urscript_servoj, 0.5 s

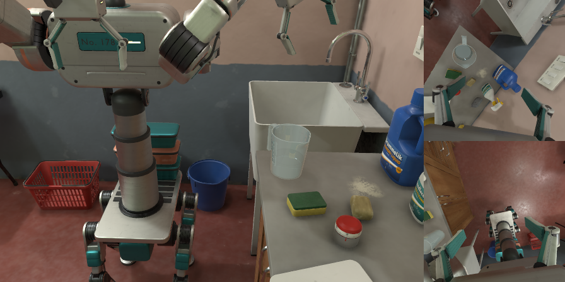R joints 126 4 -87 81 -97 123 -141, 417 40 396, 0 0 -100, 0 -100 0, 144. L joints 99 -7 40 120 21 125 36, 233 601 429, -8 47 -88, -40 79 46, 139. Torso joints 362. Camera 1204 360 661, -86 -3 -50, -4 100 0
servoj([2.2052, 0.0657, -1.5241, 1.4212, -1.7004, 2.1541, -2.4647]) # right
rq_move(0) # right
servoj([1.7218, -0.1203, 0.6993, 2.1007, 0.3634, 2.1885, 0.6250]) # left
rq_move(10) # left
set_torso([0.362])

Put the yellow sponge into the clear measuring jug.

servoj([2.2059, 0.0662, -1.5250, 1.4175, -1.6995, 2.1557, -2.4688]) # right
servoj([1.3635, -0.0822, 0.5010, 2.1607, 0.5314, 2.2308, 0.7296]) # left
rq_move(27) # left
set_torso([0.360])
